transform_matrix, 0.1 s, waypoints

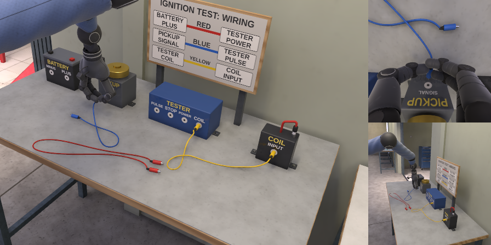R 525 -764 52, 9 -8 -99, 73 69 1, 0, tips 0 -12 159, 15 0 158, -15 14 162. Base. Camera -716 -642 778, 78 -29 -55, -30 -95 8
matrix: -0.681 0.727 0.089 0.525 0.722 0.687 -0.084 -0.764 -0.122 0.008 -0.992 0.052; gripper: 0.000; thumb: 0.000 -0.012 0.159; index: 0.015 0.000 0.158; middle: -0.015 0.014 0.162
base: 0.000 0.000 0.000

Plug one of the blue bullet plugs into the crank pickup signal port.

matrix: -0.765 0.639 0.083 0.531 0.634 0.769 -0.077 -0.775 -0.113 -0.006 -0.994 0.053; thumb: 0.000 -0.005 0.155; index: 0.015 -0.002 0.157; middle: -0.015 0.003 0.156
